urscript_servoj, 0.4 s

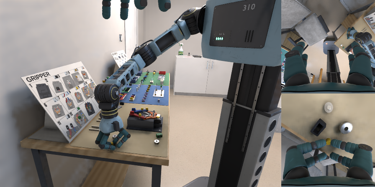R joints 52 24 -74 61 -113 69 28, 527 -144 -4, -1 14 -99, -99 -11 0, 8, tips 19 -11 110, 19 13 109, -19 11 109, -19 -11 109. L joints 113 10 -92 49 -74 106 -49, 563 87 448, 0 0 -100, 0 -100 0, 112, tips 19 66 131, 19 -66 131, -19 -66 131, -19 66 131. Torso joints 784. Base. Camera 695 350 401, -47 -82 -33, -87 50 0
servoj([0.9101, 0.4221, -1.2829, 1.0665, -1.9749, 1.2118, 0.4805]) # right
rq_move(237) # right
set_thumb([0.019, -0.011, 0.110]) # right
set_index([0.019, 0.013, 0.109]) # right
set_middle([-0.019, 0.011, 0.109]) # right
set_ring([-0.019, -0.011, 0.109]) # right
servoj([1.9730, 0.1790, -1.6029, 0.8612, -1.2907, 1.8562, -0.8537]) # left
rq_move(0) # left
set_thumb([0.019, 0.066, 0.131]) # left
set_index([0.019, -0.066, 0.131]) # left
set_middle([-0.019, -0.066, 0.131]) # left
set_ring([-0.019, 0.066, 0.131]) # left
set_torso([0.784])
set_base([0.000, 0.000, 0.0000])

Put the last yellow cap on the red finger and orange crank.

servoj([0.9090, 0.4223, -1.2833, 1.0660, -1.9753, 1.2100, 0.4801]) # right
rq_move(239) # right
set_thumb([0.019, -0.010, 0.109]) # right
set_index([0.019, 0.012, 0.108]) # right
set_middle([-0.019, 0.007, 0.108]) # right
set_ring([-0.019, -0.007, 0.108]) # right
servoj([1.9728, 0.1782, -1.6030, 0.8596, -1.2908, 1.8564, -0.8544]) # left
set_base([0.000, 0.000, 0.0004])
